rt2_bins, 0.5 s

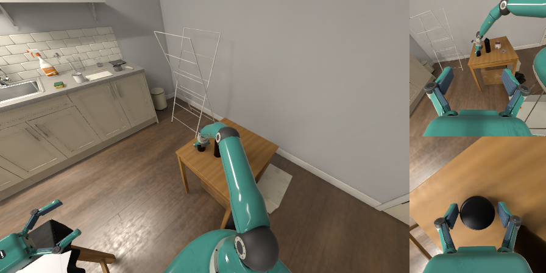R 614 -533 753, 32 -20 -93, -52 -85 0, 80. L 476 123 1089, 13 -98 -17, -96 -8 -28, 96. Camera 118 -59 1521, 50 -51 -70, -72 -70 0

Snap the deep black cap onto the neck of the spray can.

0 128 128 128 128 128 128 96 128 128 128 128 128 128 0
